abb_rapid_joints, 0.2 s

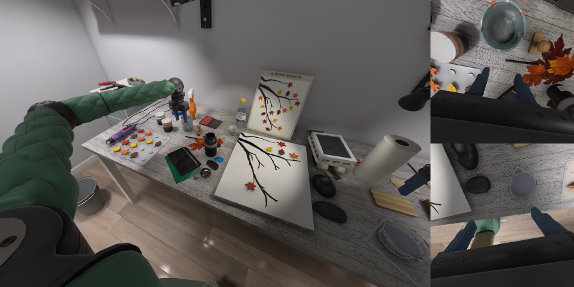R joints 125 83 -117 133 98 -93 49, 523 -423 1041, 0 0 -100, 0 -100 0, 110. L joints 79 62 -82 89 85 -87 23, 823 518 891, 0 0 -100, -5 -100 0, 50. Torso joints 631. Base. Head 21 41. Camera 140 30 1398, 70 27 -66, 35 -93 0
T_ROB_R: MoveAbsJ [125.2,83.1,-117.4,133.0,97.7,-92.7,49.3], vmax, fine, tool0;
T_ROB_R: g_MoveTo 110.0;
T_ROB_L: MoveAbsJ [78.5,62.3,-82.0,88.6,84.7,-87.1,23.2], vmax, fine, tool0;
T_ROB_L: g_MoveTo 49.7;
Set_torso [630.6];
Set_base [0.0,0.0,0.0];
Set_head [20.8,40.7];

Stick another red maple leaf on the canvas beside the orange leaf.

T_ROB_R: MoveAbsJ [125.4,83.0,-117.3,132.9,98.0,-92.9,49.3], vmax, fine, tool0;
T_ROB_L: MoveAbsJ [79.1,65.3,-83.3,86.9,85.6,-86.1,19.2], vmax, fine, tool0;
Set_torso [628.1];
